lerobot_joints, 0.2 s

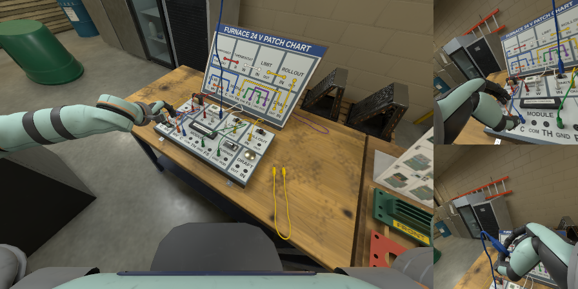R joints 107 61 -45 107 95 -95 154, 505 -59 588, 44 77 -47, 87 -50 0, 3, tips 16 26 90, 17 47 92, 6 37 53. L joints 65 73 -61 129 59 -68 112, 487 158 206, 17 -36 -92, -99 -6 -16, 33, tips 13 -17 104, 20 -63 105, 6 -63 105. Torso joints 274. Base. Head 0 49. Camera 118 1 572, 59 0 -81, 0 -100 0
{"right_j1.pos": 106.6, "right_j2.pos": 60.7, "right_j3.pos": -45.1, "right_j4.pos": 107.0, "right_j5.pos": 95.3, "right_j6.pos": -95.3, "right_j7.pos": 154.4, "right_grip.pos": 4, "right_thumb_x.pos": 16.4, "right_thumb_y.pos": 26.4, "right_thumb_z.pos": 90.4, "right_index_x.pos": 16.9, "right_index_y.pos": 46.6, "right_index_z.pos": 91.6, "right_middle_x.pos": 5.5, "right_middle_y.pos": 37.4, "right_middle_z.pos": 52.9, "left_j1.pos": 64.8, "left_j2.pos": 73.5, "left_j3.pos": -60.9, "left_j4.pos": 129.2, "left_j5.pos": 59.3, "left_j6.pos": -68.4, "left_j7.pos": 111.9, "left_grip.pos": 41, "left_thumb_x.pos": 12.9, "left_thumb_y.pos": -17.4, "left_thumb_z.pos": 104.2, "left_index_x.pos": 19.6, "left_index_y.pos": -62.9, "left_index_z.pos": 105.2, "left_middle_x.pos": 5.7, "left_middle_y.pos": -63.0, "left_middle_z.pos": 105.2, "t1.pos": 273.9, "forward.pos": 0.0, "left.pos": 0.0, "turn_left.pos": 0.0, "pan.pos": 0.0, "tilt.pos": 48.8}

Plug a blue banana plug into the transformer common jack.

{"right_j1.pos": 106.5, "right_j2.pos": 60.8, "right_j3.pos": -45.1, "right_j4.pos": 107.0, "right_j5.pos": 95.3, "right_j6.pos": -95.2, "right_j7.pos": 154.3, "right_grip.pos": 0, "right_thumb_x.pos": 17.0, "right_thumb_y.pos": 34.0, "right_thumb_z.pos": 87.0, "right_index_x.pos": 17.1, "right_index_y.pos": 40.3, "right_index_z.pos": 88.5, "right_middle_x.pos": 5.5, "right_middle_y.pos": 37.4, "right_middle_z.pos": 52.9, "left_j1.pos": 67.6, "left_j2.pos": 64.4, "left_j3.pos": -62.3, "left_j4.pos": 124.8, "left_j5.pos": 58.9, "left_j6.pos": -74.4, "left_j7.pos": 115.1, "left_grip.pos": 40, "left_thumb_x.pos": 12.9, "left_thumb_y.pos": -16.4, "left_thumb_z.pos": 104.2, "left_index_x.pos": 19.7, "left_index_y.pos": -62.7, "left_index_z.pos": 105.2, "left_middle_x.pos": 5.7, "left_middle_y.pos": -62.0, "left_middle_z.pos": 105.4, "t1.pos": 273.9, "forward.pos": 0.1, "left.pos": -0.2, "turn_left.pos": 0.0, "pan.pos": 0.1, "tilt.pos": 48.7}
